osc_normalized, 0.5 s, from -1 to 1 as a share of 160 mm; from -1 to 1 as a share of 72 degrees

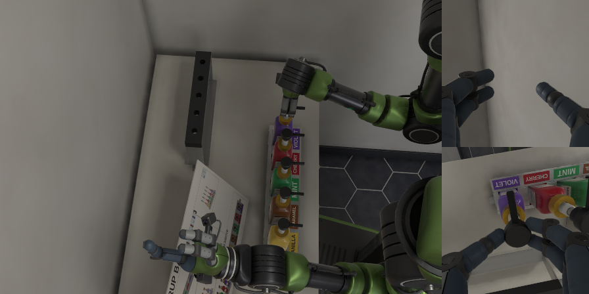R 350 -257 254, -1 10 -100, -14 99 10, 22, tips 0 -19 144, 12 20 146, -12 20 147. L 461 322 736, 45 12 88, 85 23 -47, 50, tips 0 34 146, 12 -33 147, -12 -33 147. Base. Camera 311 484 1548, 13 -39 -91, -96 -29 -1

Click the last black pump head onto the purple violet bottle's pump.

[0.000, 0.000, 0.000, 0.000, 0.000, 0.000, 0.51, 0.000, -0.172, 0.065, 0.000, 0.154, 0.050, 0.000, 0.160, 0.051, 0.000, 0.000, 0.000, 0.000, 0.000, 0.000, 0.20, 0.000, 0.000, 0.000, 0.000, 0.000, 0.000, 0.000, 0.000, 0.000, 0.000, 0.000, 0.000]
